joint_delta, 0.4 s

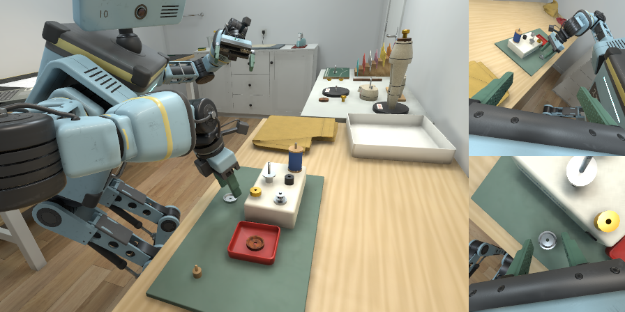R joints -12 101 41 141 82 -65 -150, 396 -298 49, 27 17 -95, 52 -85 0, 49. L joints 105 48 -44 111 -53 71 -14, 446 102 281, -11 -89 -44, -96 -2 29, 110. Torso joints 318. Camera 397 -863 420, 2 89 -45, 100 -6 -6

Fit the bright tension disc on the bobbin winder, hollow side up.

R494502494501487507508500
